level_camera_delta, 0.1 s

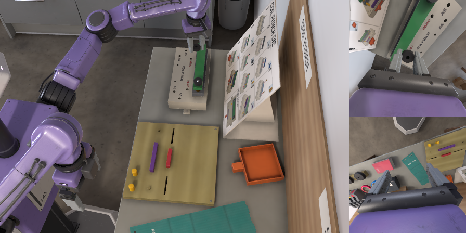R -250 794 389, 1 100 1, 23 -1 97, 94. L 24 1010 1053, -1 100 -1, -97 -1 -23, 32. Base. Camera 1148, -5 81 59, 100 6 0

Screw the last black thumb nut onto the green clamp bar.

R500500500 L520504549502469499470 B500500500
